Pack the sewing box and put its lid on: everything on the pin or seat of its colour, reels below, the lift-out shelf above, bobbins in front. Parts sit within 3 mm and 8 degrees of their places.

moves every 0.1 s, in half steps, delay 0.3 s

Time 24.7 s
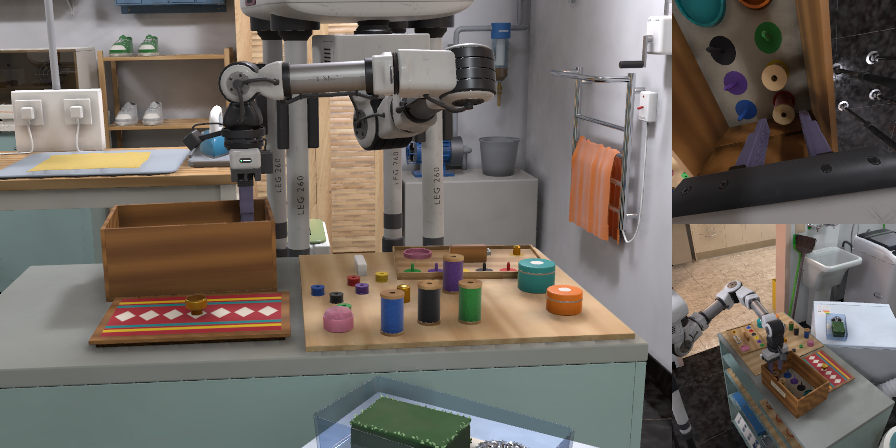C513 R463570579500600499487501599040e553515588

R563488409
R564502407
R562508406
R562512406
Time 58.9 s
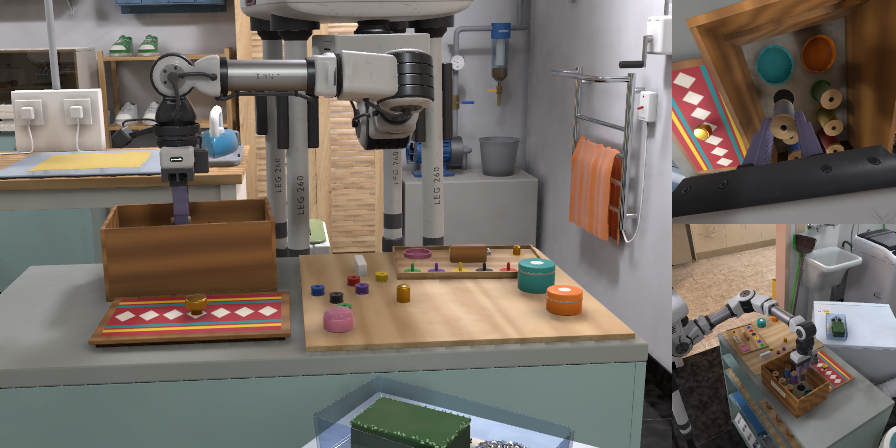C513 R440575559500600500487500599029e528520582

R501526498
R500532500
R500534500
R500530500
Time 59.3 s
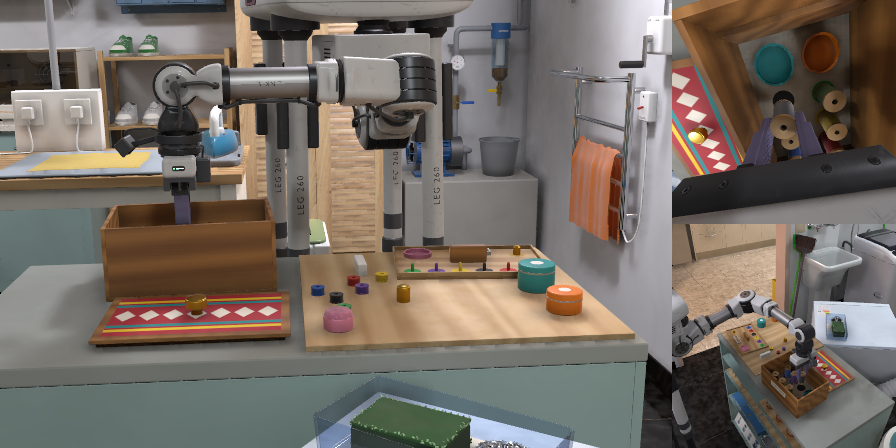C513 R440579559499600499487501599029e529522581

R500524500
R500516500
R500510500500500500511
hold
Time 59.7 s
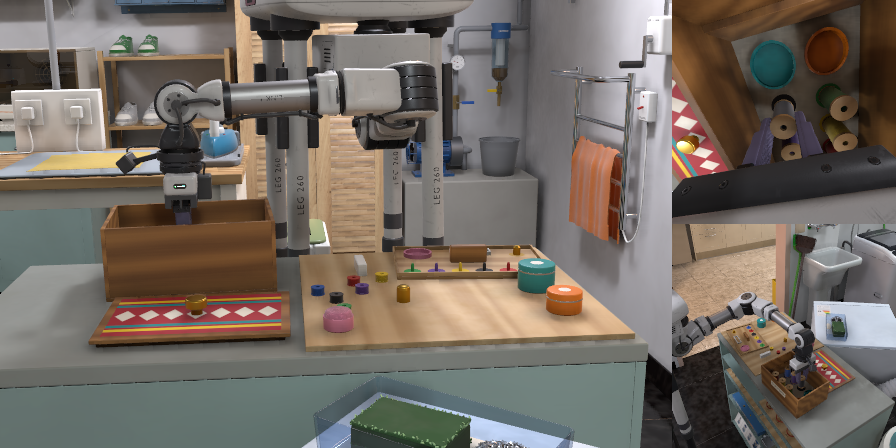C513 R440586559499600499487501599029e529525580

hold
hold
hold
hold
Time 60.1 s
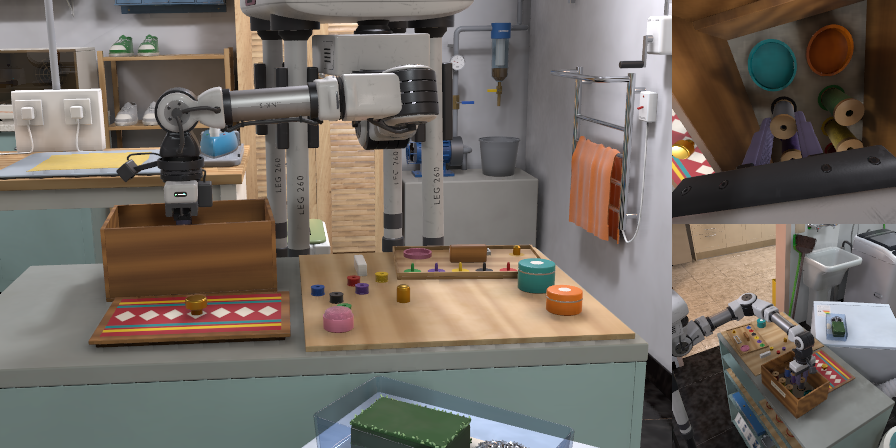C513 R440587559499600499487501599039e529526580

R500466500e499492502
R500432500
R504404498
R515398497
R548416494500504500500
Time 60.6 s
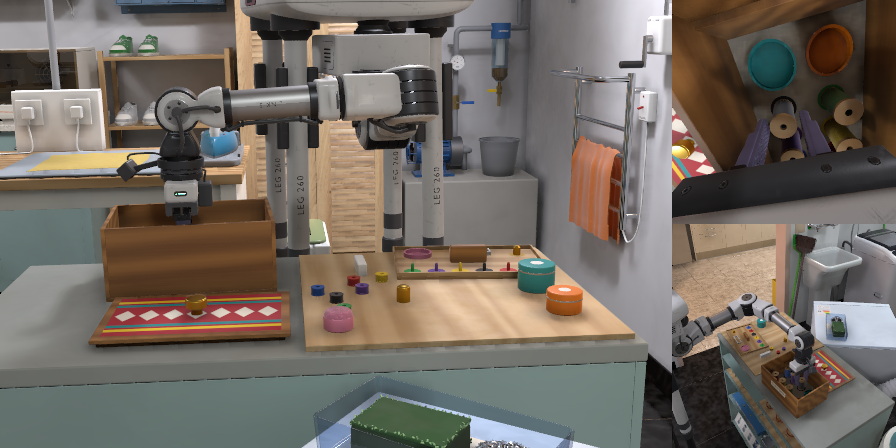C513 R440583559499600499487501599040e529524581

R582442491500510500530
R604470489501518498500
R611488487501522498500
R614502487501522498500
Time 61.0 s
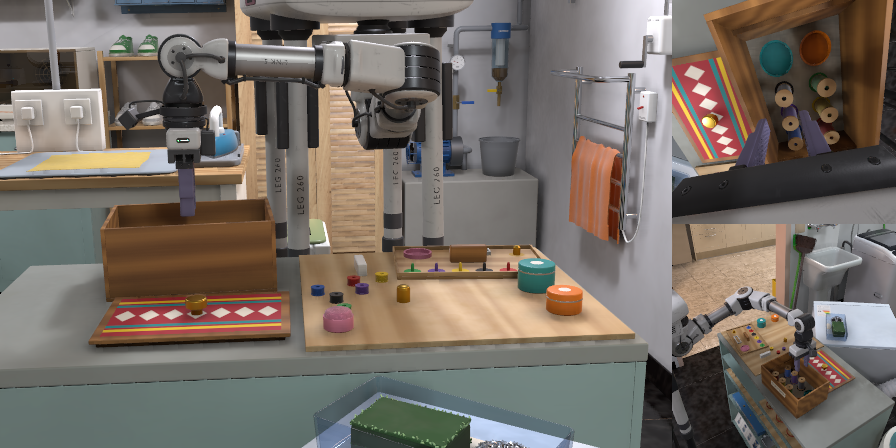C513 R449563558499600499490501599040e536516584

R614508487500522500500
R613512489500520500500
R613514489501520498500
R612512486501518498500
